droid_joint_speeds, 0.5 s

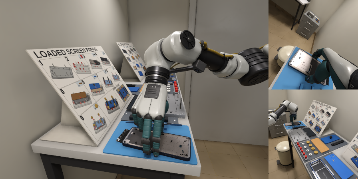R joints 33 47 79 68 -82 -41, 531 -478 12, 0 0 -100, 83 56 0, 70, tips 15 4 125, 24 90 125, 6 90 125, -10 40 59, -21 40 54. Torso joints 273. Base. Camera 731 -255 240, -51 -80 -31, -83 55 -6

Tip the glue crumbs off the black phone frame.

[0.06, 0.10, 0.02, 0.06, -0.16, -0.01, 0.42, 0.000, 0.000, 0.000, 0.000, 0.000, 0.000, 0.000, 0.000, 0.000, 0.000, 0.002, -0.005, -0.001, 0.002, -0.003, 0.000, 0.000, 0.000, 0.000]
